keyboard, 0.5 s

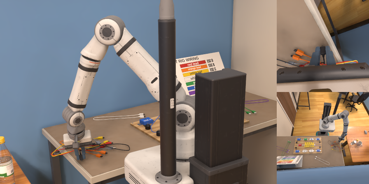R -270 728 1467, 1 94 33, -98 7 -18, 14. Base. Camera 1576, -1 29 96, 100 3 0

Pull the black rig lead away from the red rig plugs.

> a7 f1 s3 i2 l16 x14
